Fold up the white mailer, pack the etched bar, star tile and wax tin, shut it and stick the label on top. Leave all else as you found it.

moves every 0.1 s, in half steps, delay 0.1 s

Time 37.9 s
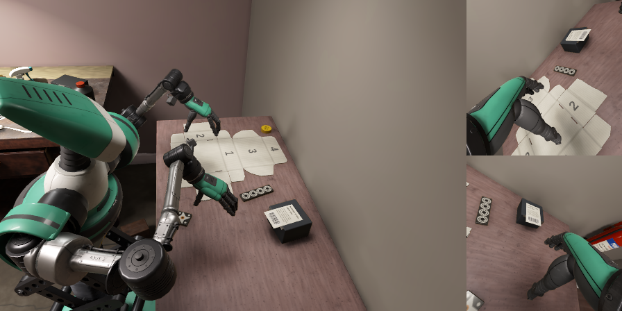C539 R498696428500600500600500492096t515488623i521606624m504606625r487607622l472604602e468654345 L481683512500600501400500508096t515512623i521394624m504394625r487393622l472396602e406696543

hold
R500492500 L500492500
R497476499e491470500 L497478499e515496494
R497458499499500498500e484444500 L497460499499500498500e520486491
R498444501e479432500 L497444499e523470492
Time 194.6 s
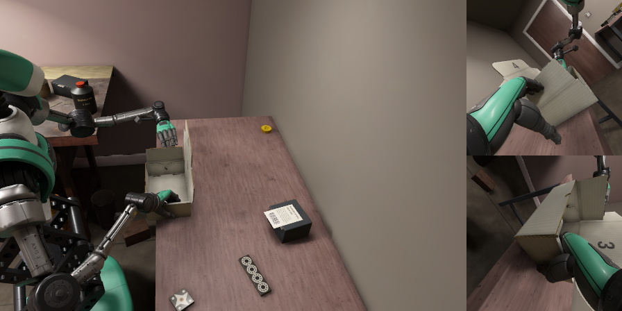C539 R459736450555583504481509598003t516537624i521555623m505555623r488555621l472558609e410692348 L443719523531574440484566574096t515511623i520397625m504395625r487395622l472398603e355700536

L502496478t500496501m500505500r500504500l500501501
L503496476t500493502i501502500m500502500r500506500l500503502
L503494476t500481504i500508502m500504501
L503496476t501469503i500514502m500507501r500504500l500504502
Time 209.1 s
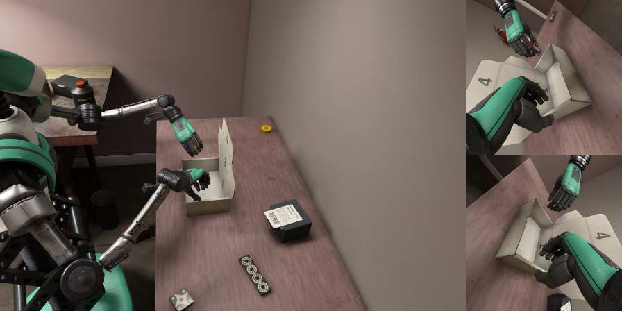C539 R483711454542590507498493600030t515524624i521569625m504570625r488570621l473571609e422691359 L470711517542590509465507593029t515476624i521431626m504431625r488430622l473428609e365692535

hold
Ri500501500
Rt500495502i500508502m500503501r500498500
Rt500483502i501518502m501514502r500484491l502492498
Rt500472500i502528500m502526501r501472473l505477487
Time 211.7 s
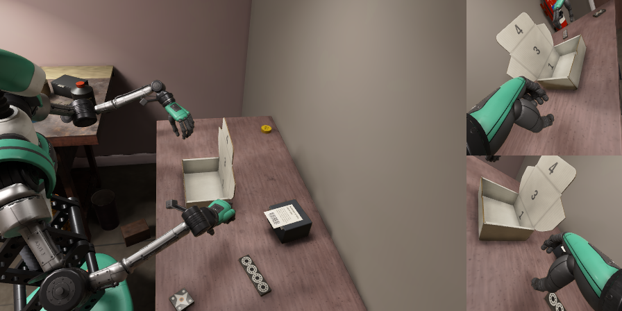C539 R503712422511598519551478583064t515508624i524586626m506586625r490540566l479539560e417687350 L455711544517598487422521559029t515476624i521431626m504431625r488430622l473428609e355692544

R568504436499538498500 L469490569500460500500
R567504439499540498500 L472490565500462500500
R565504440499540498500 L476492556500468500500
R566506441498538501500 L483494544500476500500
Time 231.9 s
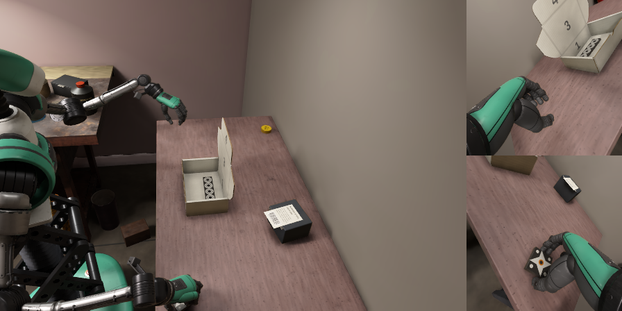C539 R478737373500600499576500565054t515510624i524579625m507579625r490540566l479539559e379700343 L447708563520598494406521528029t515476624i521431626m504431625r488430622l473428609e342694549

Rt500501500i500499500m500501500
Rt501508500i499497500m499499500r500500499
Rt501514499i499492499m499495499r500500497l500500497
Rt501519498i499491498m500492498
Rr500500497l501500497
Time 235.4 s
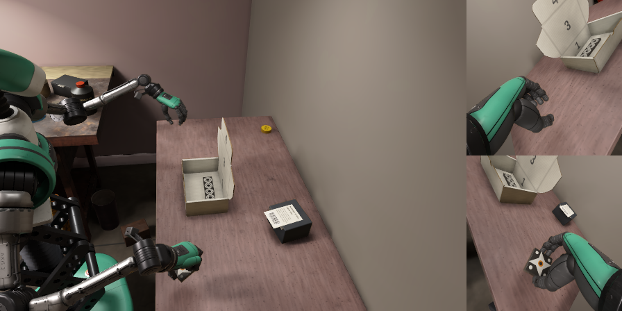C539 R479715388503600504566495575049t515512625i524576626m507576625r490543556l478542551e388695341 L447708563520598494406521528029t515476624i521431626m504431625r488430622l473428609e342694549

R501492615511472494500e546490509
R503490614511472492500e551488511
R503490614511472492500e555492518
R501490615511472494500e559498529
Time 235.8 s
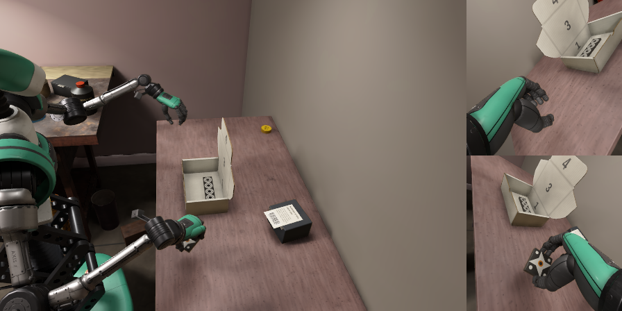C539 R479713411505599511550488586049t515512625i524576626m507576625r490544556l478542551e398693342 L447708563520598494406521528029t515476624i521431626m504431625r488430622l473428609e342694549

R502490617511472494500
R499492616509472495500
R498494617507470496500
R493494617505470497500
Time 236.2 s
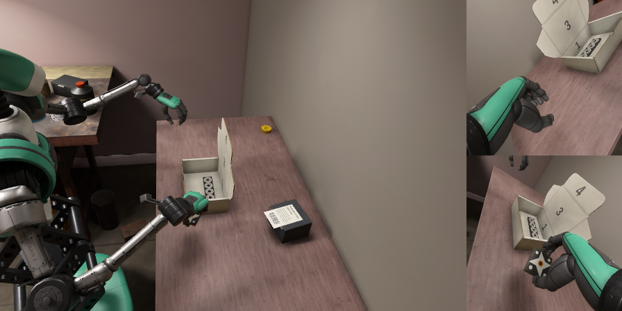C539 R479712434506598518532482593049t515512625i524576626m507576625r490544556l478542551e411693350 L447708563520598494406521528029t515476624i521431626m504431625r488430622l473428609e342694549

R491496618504472498500
R491496618502472499500
R491496618502470499500
R491496618502470499500
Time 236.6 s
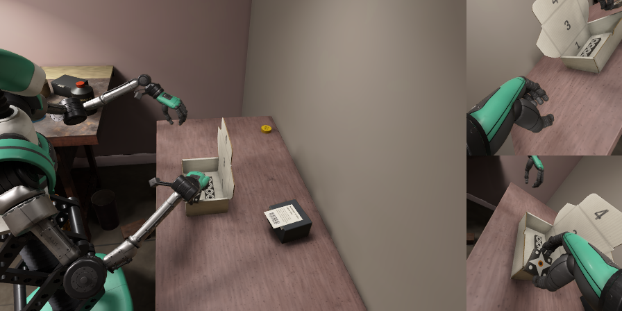C539 R478712457502598520513480597049t515512625i524576626m507576625r490544556l478542551e423696366 L447708563520598494406521528029t515476624i521431626m504431625r488430622l473428609e342694549

R490498617502472499500
R489498615501474497500
R490504608499474498500
R490520587490480499500
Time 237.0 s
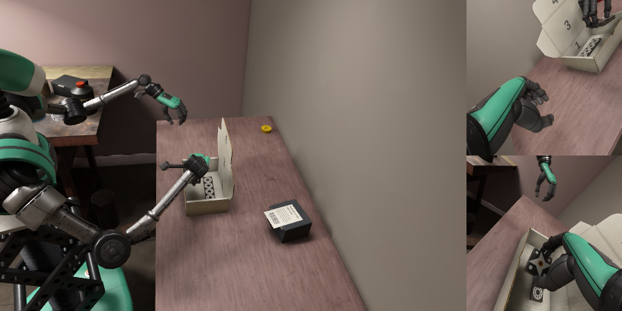C539 R477712481498598520493480598049t515512625i524576626m507576625r490544556l478542551e431696388 L447708563520598494406521528029t515476624i521431626m504431625r488430622l473428609e342694549

R492538561482486496500
R493558533477492495500
R495570512477498495500
R495570503482500496500
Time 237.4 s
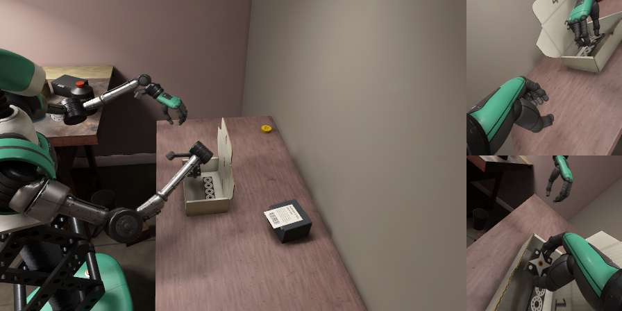C539 R475720494498600509481491598049t515512625i524576626m507576625r490544556l478542551e434692403 L447708563520598494406521528029t515476624i521431626m504431625r488430622l473428609e342694549

R493562499491500496500
R495548498496500497500
R496536497
R498518501
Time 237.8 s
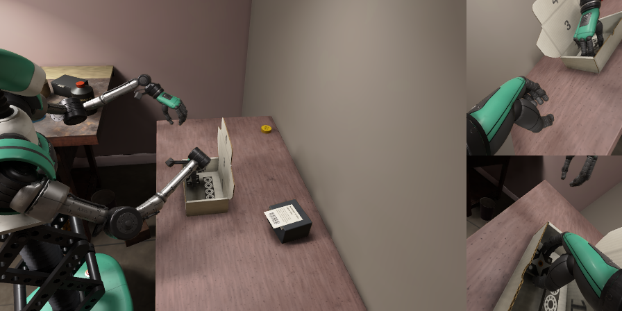C539 R474733494500600500481500598049t515512625i524576626m507576625r490544556l478542551e432694405 L447708563520598494406521528029t515476624i521431626m504431625r488430622l473428609e342694549

R497510499
Rt500519497i500491499m499492498
hold
hold
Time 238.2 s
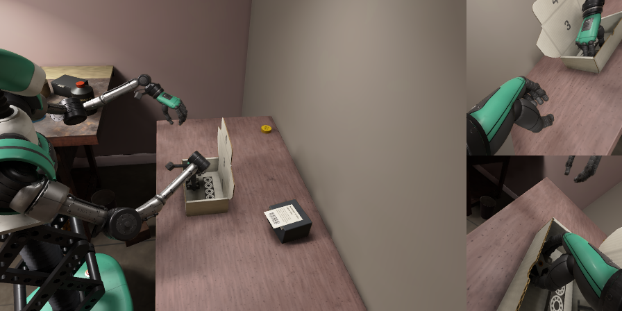C539 R474736494500600500481500598049t514512625i524576626m506576625r490544556l478542551e432695405 L447708563520598494406521528029t515476624i521431626m504431625r488430622l473428609e342694549

hold
hold
R500498500
R500500500
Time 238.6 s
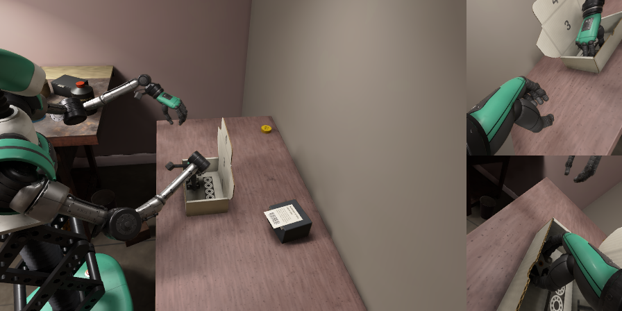C539 R474736494500600500481500598049t514513624i524576626m506577625r490544556l478542551e432695405 L447708563520598494406521528029t515476624i521431626m504431625r488430622l473428609e342694549

R500504500
R500506500
R500498500
hold
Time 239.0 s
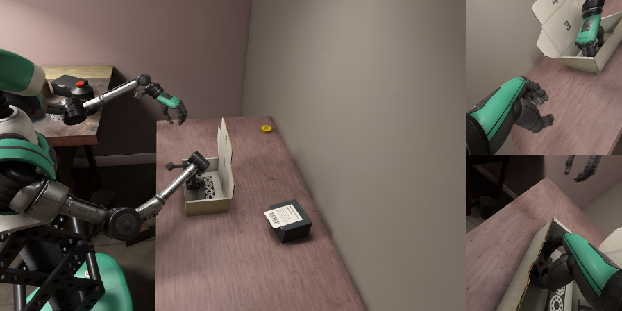C539 R474737494501600500481500598049t514512624i524576626m506577625r490544556l478542551e432695405 L447708563520598494406521528029t515476624i521431626m504431625r488430622l473428609e342694549

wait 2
Rt502519497m500491498
hold
Rt502513499i499494499m500494499
Rt500504500i500498500m500498500
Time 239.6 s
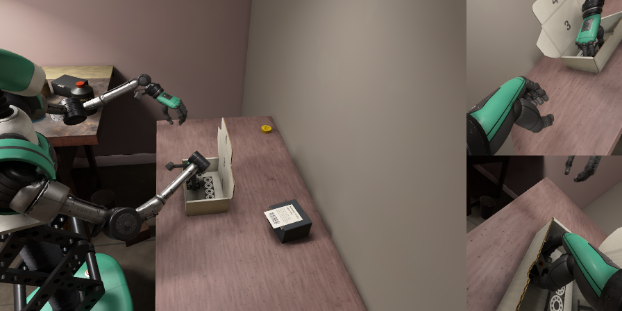C539 R474737494500600500481500598049t514513624i524576626m506577625r490544556l478542551e432695405 L447708563520598494406521528029t515476624i521431626m504431625r488430622l473428609e342694549

Rt500499500i500501500m499500500
Rt500499500i500501500m500501500
Rt500498500i500502500m500502500
Rt500498500i500502500m500503500
Rt500495500i500507500m500506500r500499502l500499501
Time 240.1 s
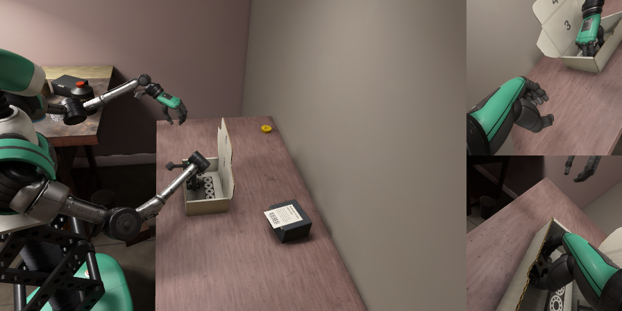C539 R474736494500600500481500598054t514510624i524579626m506579626r490544556l478542551e432695405 L447708563520598494406521528029t515476624i521431626m504431625r488430622l473428609e342694549

Rt501498500r500498503l501498503
Rt501501500m500503499r500498506l501498506
Ri499501499l500499504
Rr500500504l500500502
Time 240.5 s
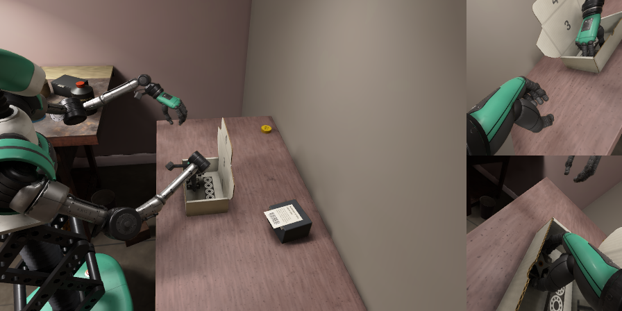C539 R474736494500600500481500598062t514508624i524585626m506584625r490541561l479540556e432695405 L447708563520598494406521528029t515476624i521431626m504431625r488430622l473428609e342694549

Rr500500502l500500502
Rr500500502
Rr500500502
Rl501500501
R500490500r500499501l501500501
R499478498r500499501
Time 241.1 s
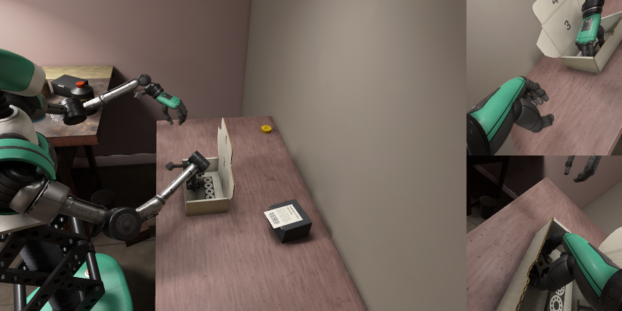C539 R474736494500600500481500598060t514509624i523585625m506584625r490541565l478540558e432695405 L447708563520598494406521528029t515476624i521431626m504431625r488430622l473428609e342694549

R500454496505500502500
R501436493511500503500l500499501
R502420487520500503500
R505416484525500505500
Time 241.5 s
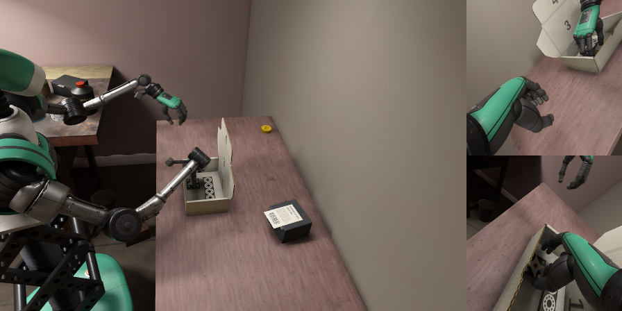C539 R474728493500600504481496598060t514509624i523585625m506584625r490540566l479539559e433694403 L447708563520598494406521528029t515476624i521431626m504431625r488430622l473428609e342694549

R504430482523500505500
R502452487517500507500
R502476495509500504500
R500492500
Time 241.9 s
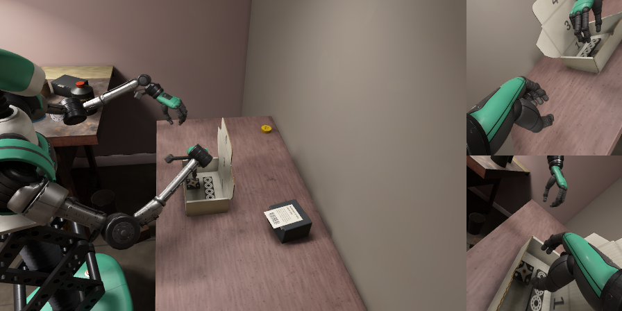C539 R475714491497598519482481596061t514509624i523585625m506584625r490540566l478539560e433694398 L447708563520598494406521528029t515476624i521431626m504431625r488430622l473428609e342694549

hold
hold
hold
R498500496 L498498501
R494498485497506499500 L488500511501496502500
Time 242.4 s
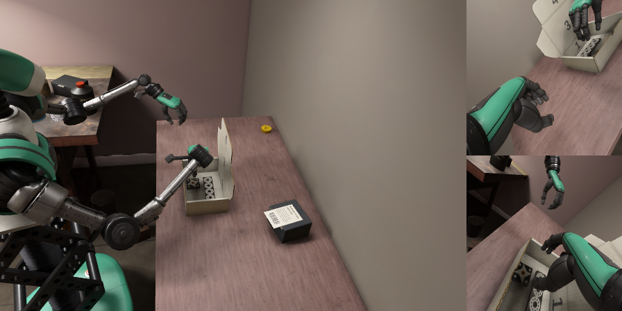C539 R475713491496598521482479596061t514509624i523585625m506584625r490540566l478539560e433694398 L447708563520598494406521528029t515476624i521431626m504431625r488430622l473428609e342694549

R490496465496510500500 L476500527499492503500
R480490438493518499500 L455500547500486504500
R474488414489524501500 L439498563499482507500
R470488403488528502500 L428498573500480509500
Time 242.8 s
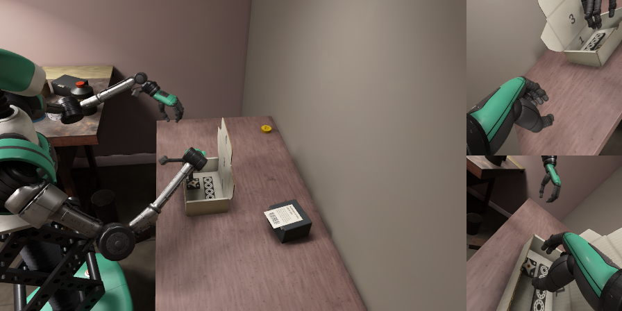C539 R472712482498599517491483598060t514509624i523585625m506584625r490540566l478539560e431696391 L441708570518598495404519521029t515476624i521431626m504431625r488430622l473428609e338694551

R469488396486530503500 L427498578500478509500
R469488396485530501500 L426500581500478509500
R469488396485530501500 L426500581500478509500
R471490404488528502500 L426500581501478511500
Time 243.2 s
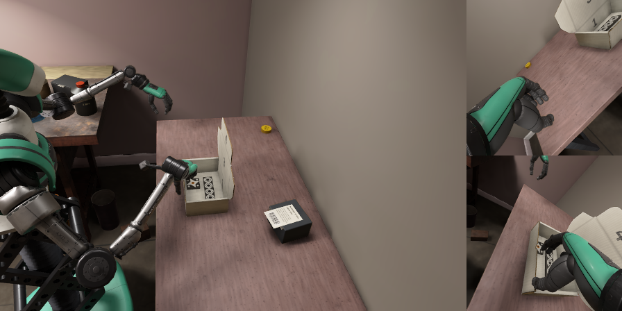C539 R466710461500600508512492599060t514509624i523585625m506584625r490540566l478539560e425695370 L425708586513599498401513506029t515476624i521431626m504431625r488430622l473428609e327692554

R477490415488526502500 L425500579501478511500
R484494441490518503500 L425502579501478511500
R491496466494510501500 L427500580500478509500
R497498486 L429500579500478509500
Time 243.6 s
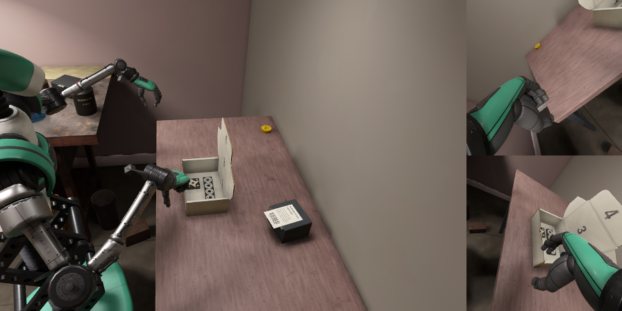C539 R461708446500600501527499596060t514509624i523585625m506584625r490540566l478539560e419690354 L409708602506600500401506491029t515476624i521431626m504431625r488430622l473428609e318688557

L434500575500480509500
L447502558500484509500
R500500500 L465500540501490506500
L483498518
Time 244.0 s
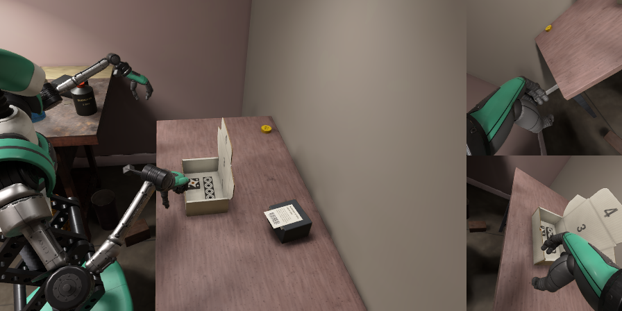C539 R461708445501600500528500596060t514509624i523585625m506584625r490540566l478539560e418689352 L397708616501600499402501478029t515476624i521431626m504431625r488430622l473428609e313684559

L494498506
hold
hold
B501501497
B504505489
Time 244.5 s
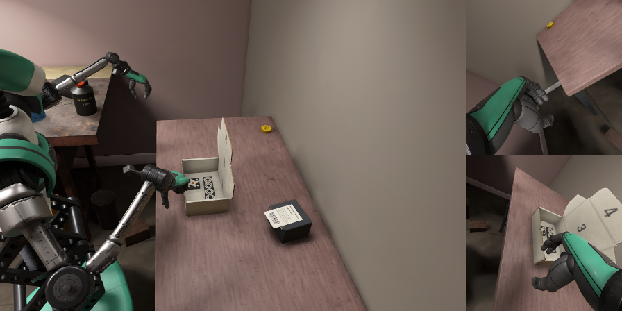C539 R461708445500600500528500596060t514509624i523585625m506584625r490540566l478539560e418689353 L395708617500600500403500477029t515476624i521431626m504431625r488430622l473428609e313683559

B510510477
B515516464
B520521452
B525525442
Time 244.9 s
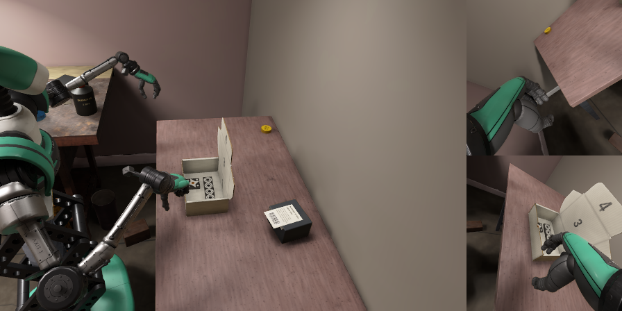C539 R462708442501600500535500594060t514509624i523585625m506584625r490540566l478539560e414689353 L410708618500600500401500485029t515476624i521431626m504431625r488430622l473428609e321683565

B529529434
B532531427
B534533421
B535534418
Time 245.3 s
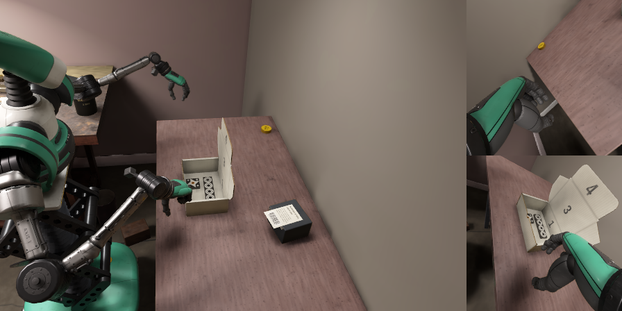C539 R465708435501600500552500585060t514509624i523585625m506584625r490540566l478539560e402689356 L448708618500600500400500504029t515476624i521431626m504431625r488430622l473428609e349683582

B535535417
B535534419
L500498500500498500500 B534532422
B532530427
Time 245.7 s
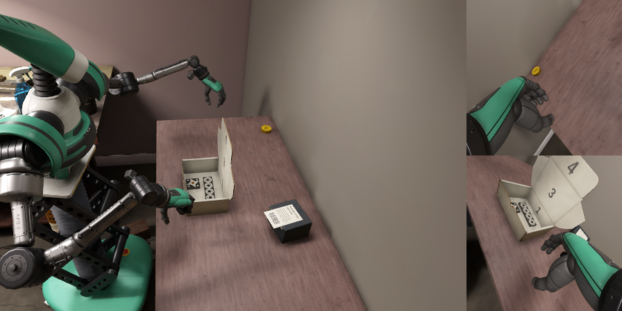C539 R467708425501600500571500571060t514509624i523585625m506584625r490540566l478539560e387689364 L493708608500600500404500527029t515476624i521431626m504431625r488430622l473428609e388683595

B528528434
L498498496 B524525444
B519520454
B514515465
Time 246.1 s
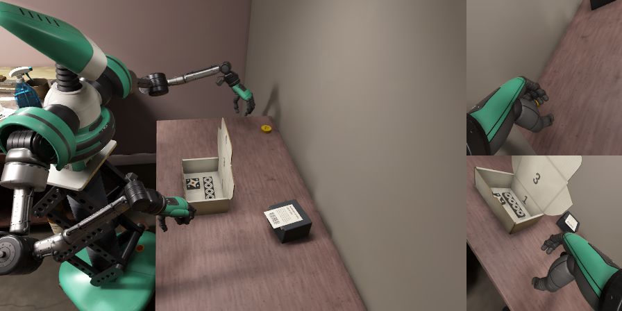C539 R468708418500600500582500557060t514509624i523585625m506584625r490540566l478539560e376689372 L525709593500600500410500543029t515476624i521431626m504431625r488430622l473428609e421683599

B509509478
B504504491
hold
hold
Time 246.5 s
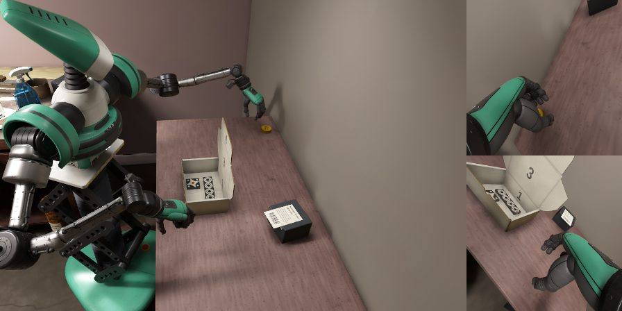C539 R467708415500600500585500552060t514509624i523585625m506584625r490540566l478539560e373689375 L534709586500600500412500548029t515476624i521431626m504431625r488430622l473428609e434683599

hold
hold
hold
hold
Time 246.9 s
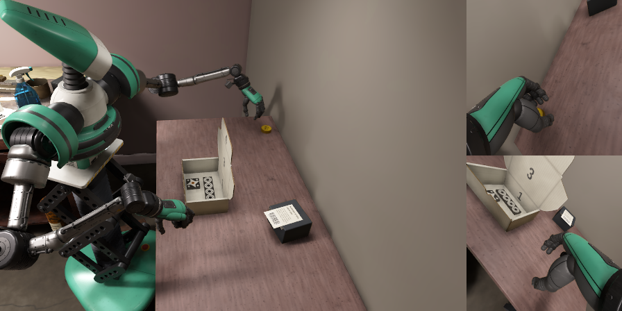C539 R467708415500600500585500553060t514509624i523585625m506584625r490540566l478539560e373689375 L534708587500600500412500548029t515476624i521431626m504431625r488430622l473428609e434683599

hold
hold
Lt500501500i500497500m500499500
Lt500508502i501489502m500494501r500505497l500501500
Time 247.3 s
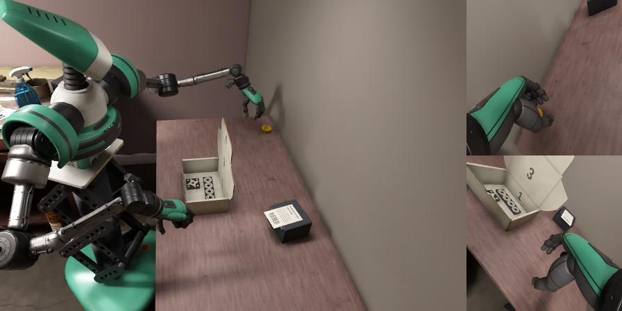C539 R467708415500600500585500553060t514509624i523585625m506584625r490540566l478539560e373689375 L534708587500600500412500548029t515476624i521431626m504431625r488430622l473428609e434683599

Lt500521502i502476502m501482502r501522485l503514495
Lt500530500i502473500m502471501r502528467l506529480
Lt500527497i502476497m502470499r502522454l506529463
Lr501508462l502517461
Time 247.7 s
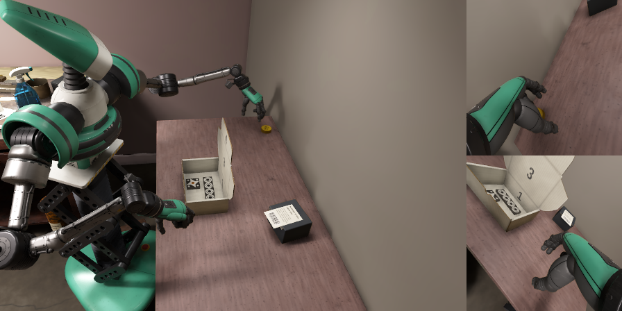C539 R467708415500600500585500553060t514509624i523585625m506584625r490540566l478539560e373689375 L534708587500600500412500548080t515501626i523404627m505407627r489457596l478452596e434683599

Li501494498r501501483l500503474
Ll500499487
Lr500500498
L501500502500496500500t500495501i500504500m500505500r500499497
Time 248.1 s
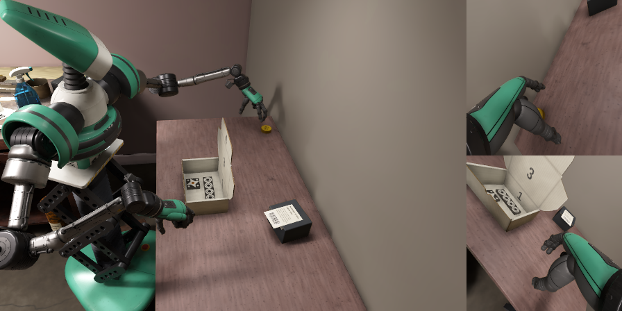C539 R467708415500600500585500553060t514509624i523585625m506584625r490540566l478539560e373689375 L534708587500600500412500548096t515512623i524397625m506394626r490461570l478461561e434683599

L504500503499492498500t500490501i500504500m500511500
L508502507500482496500t500492501i500502500
L512504509502472495500t500495500m500504500
L514504513502466495500m500501500
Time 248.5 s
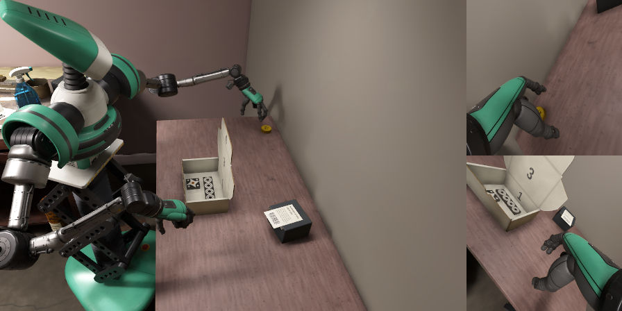C539 R467708415500600500585500553060t514509624i523585625m506584625r490540566l478539560e373689375 L535709587502600500408502540083t515503624i523405627m506404626r490460567l478461560e433683599

L517504514501464493500i501495498
L517506514501462493500t500496501m500503500r500500499l501500499
L516506512501462493500t500501500i500493498m500501500l501500500
L517506514501462493500t500501500i500497498
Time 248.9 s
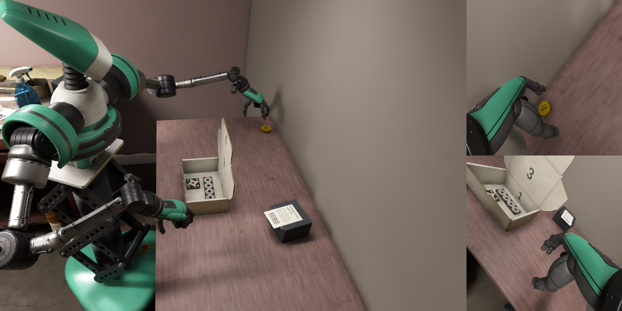C539 R467708415500600500585500553060t514509624i523585625m506584625r490540566l478539560e373689375 L539710590506600502401506515080t515500625i524404627m506405626r490460566l479461559e431685599

L517506514501462493500i500497499
L518506513501462493500i500498499
L518506513501462493500
L518506513501462493500
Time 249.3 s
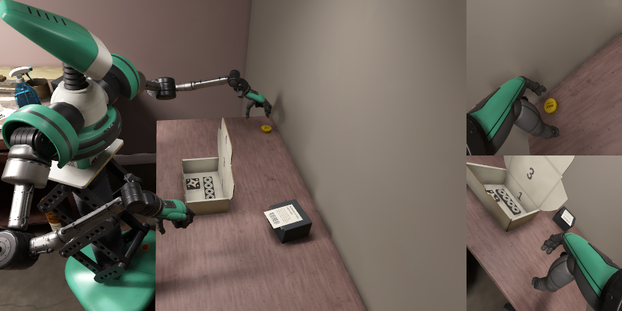C539 R467708415500600500585500553060t514509624i523585625m506584625r490540566l478539560e373689375 L542711593510599504401511487081t515501625i523405627m506405626r490460566l479461560e432687598

L516506512501462493500t500498500i501492498m500501500
L517506514502462492500t500492501i500495499m500504500r500500499l500500499
L518506513502462492500t500486501i500501500m500507500r500500497l500500497
L518506513501462493500t501485500i500506501m500507499
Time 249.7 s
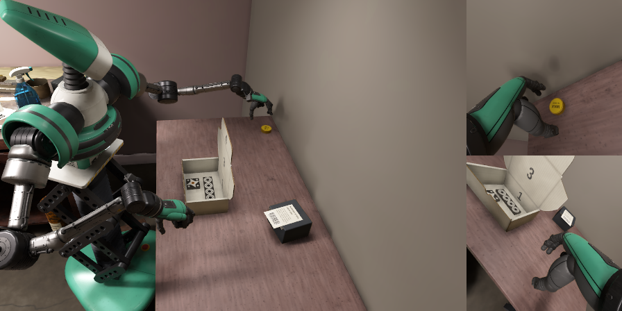C539 R467708415500600500585500553060t514509624i523585625m506584625r490540566l478539560e373689375 L546712597514599508409516461078t515497625i523400626m506408626r490460565l479461559e434689594

L518506513499462494500t500508499i500500499m500496500r500500501l500500501
L517512514495466496500i501499498
L517522514490474499500i500500499
L516536516481486503500
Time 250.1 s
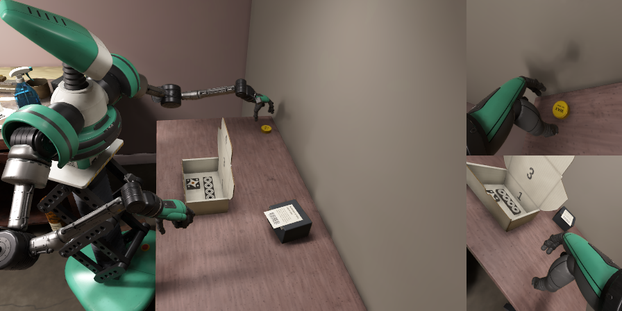C539 R467708415500600500585500553060t514509624i523585625m506584625r490540566l478539560e373689375 L549715599515598510422518440080t515499625i524403626m506406626r491460565l479461559e439691588

L514544517472496506500i500501500
L511544517472500506500
L508534511478500505500
L505520504486500503500
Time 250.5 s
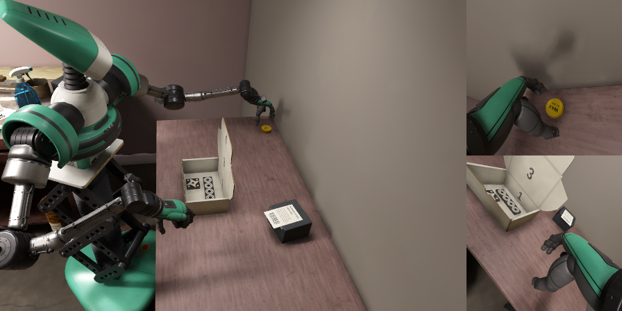C539 R467708415500600500585500553060t514509624i523585625m506584625r490540566l478539560e373689375 L552724602511599492424503435082t515502624i524405626m506405626r490460566l479461559e443690585

hold
hold
hold
hold
hold
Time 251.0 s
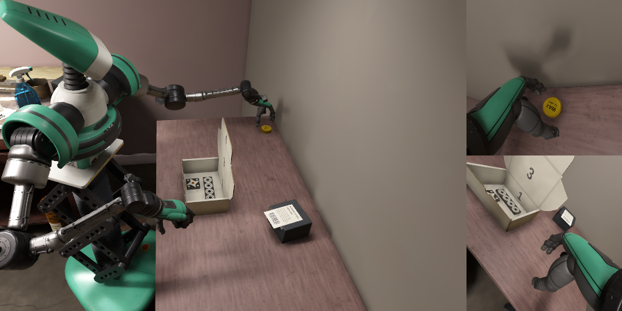C539 R467708415500600500585500553060t514509624i523585625m506584625r490540566l478539560e373689375 L552725602510599488424500435082t515502624i524405625m506405626r490460566l479461559e444690584

hold
L501498502
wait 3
L505510504
L511524508
